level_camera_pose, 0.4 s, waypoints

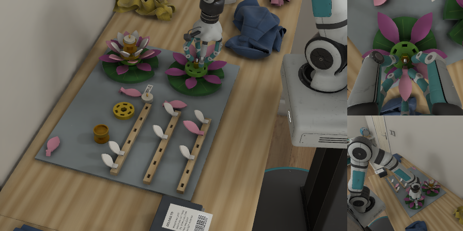R 129 1163 1444, -8 99 -7, 14 8 99, 73, tips 0 -37 146, 35 -11 146, 8 11 147, -49 68 147, -13 -5 146. Base. Camera 1246, 2 71 71, 100 -3 0
R532791611492599493514508599073t500500500i500500500m500500500r500500500l500500500 B500500500

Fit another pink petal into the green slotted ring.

R533793611492599494514508599070m497497498r500499500l504502498
